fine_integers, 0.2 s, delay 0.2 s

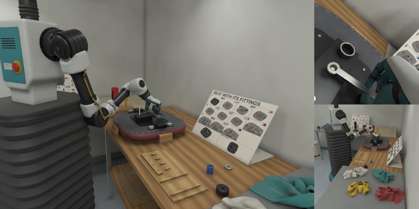R 504 -288 94, 0 -3 -100, 81 -59 2, 2, tips 18 34 106, 18 57 108, 7 45 63, -10 43 56, -22 42 51. Base. Camera -538 -805 473, 87 41 -26, 43 -90 2
50408,-28786,9399,27785,14084,-254,170,1772,3404,10618,1843,5689,10786,656,4458,6303,-1041,4260,5594,-2194,4159,5108,0,0,0

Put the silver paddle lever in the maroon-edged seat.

50479,-28854,8511,27815,14068,-88,0,1868,4040,10256,1993,4995,10365,657,4465,6303,-1062,4285,5563,-2124,4069,5172,2,1,2
